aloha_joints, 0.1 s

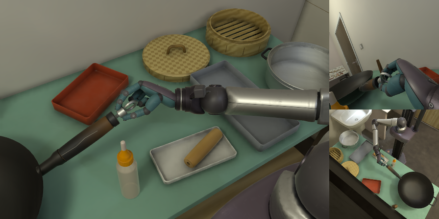R joints 73 110 68 106 8 21 -70, 513 119 1039, 1 94 -34, 89 15 43, 13, tips 14 31 124, 23 60 125, 6 57 125, -10 43 56, -22 42 51. Torso joints 839. Base. Camera 13 307 1620, 57 -36 -74, -52 -85 1
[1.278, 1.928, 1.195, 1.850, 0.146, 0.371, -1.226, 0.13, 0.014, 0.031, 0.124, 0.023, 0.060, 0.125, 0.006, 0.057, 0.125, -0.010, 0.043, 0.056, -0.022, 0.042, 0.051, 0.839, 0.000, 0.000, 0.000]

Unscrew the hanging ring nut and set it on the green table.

[1.279, 1.927, 1.196, 1.853, 0.147, 0.370, -1.225, 0.00, 0.019, 0.048, 0.119, 0.023, 0.052, 0.122, 0.006, 0.053, 0.123, -0.010, 0.043, 0.056, -0.021, 0.041, 0.052, 0.840, 0.000, 0.000, 0.000]
